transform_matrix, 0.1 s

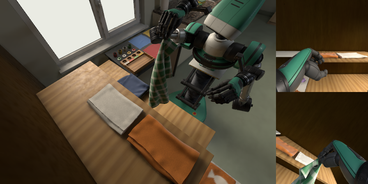R 544 -122 636, 70 4 -71, 71 4 70, 0, tips 13 39 125, 22 48 125, 5 50 126, -13 47 122, -28 48 109. L 550 151 464, 62 -57 -55, -77 -29 -57, 28, tips 15 -25 124, 21 -68 125, 4 -68 126, -13 -69 121, -27 -71 109. Base. Camera 994 158 949, -39 -43 -81, -69 72 -6
right matrix: -0.058 0.713 0.699 0.544 0.998 0.040 0.042 -0.122 0.002 0.700 -0.714 0.636; gripper: 0.000; thumb: 0.013 0.039 0.125; index: 0.022 0.048 0.125; middle: 0.005 0.050 0.126; ring: -0.013 0.047 0.122; little: -0.028 0.048 0.109
left matrix: -0.161 -0.772 0.615 0.550 -0.769 -0.292 -0.568 0.151 0.618 -0.565 -0.546 0.464; gripper: 0.028; thumb: 0.015 -0.025 0.124; index: 0.021 -0.068 0.125; middle: 0.004 -0.068 0.126; ring: -0.013 -0.069 0.121; little: -0.027 -0.071 0.109
base: 0.000 0.000 0.000

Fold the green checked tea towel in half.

right matrix: -0.075 0.717 0.693 0.557 0.997 0.050 0.057 -0.108 0.007 0.695 -0.719 0.630; thumb: 0.021 0.085 0.097; index: 0.018 0.024 0.111; middle: 0.005 0.036 0.117; little: -0.028 0.049 0.109
left matrix: -0.134 -0.769 0.625 0.549 -0.693 -0.378 -0.614 0.145 0.709 -0.515 -0.482 0.454; thumb: 0.015 -0.024 0.124
